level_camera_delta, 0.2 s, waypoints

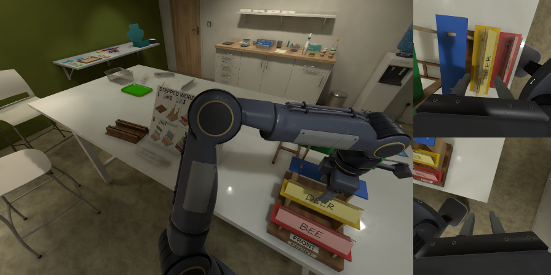R 612 278 -92, 6 95 30, 98 0 -19, 34. L 339 428 277, 7 99 12, -47 14 -87, 58. Base. Head 51 40. Camera 616, 0 65 76, 100 0 0

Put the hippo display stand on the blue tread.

R500500500 L462495517499478500500 B500500500
